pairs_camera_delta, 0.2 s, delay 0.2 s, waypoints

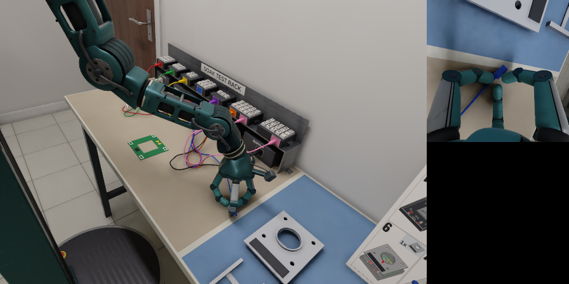R 47 177 687, -11 97 24, -88 1 -47, 17, tips 0 -17 136, 14 8 136, -14 8 137. Base. Camera 554, 9 -79 -60

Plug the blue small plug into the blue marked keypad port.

position x=-2 y=+2 z=+2 rotation rx=-0.4 ry=+0.2 rz=+0.6 thumb thumb_x=+0 thumb_y=+0 thumb_z=+0 index index_x=+0 index_y=+0 index_z=+2 middle middle_x=+0 middle_y=+0 middle_z=-1 | base forward=+0 left=+0 turn_left=+0.0
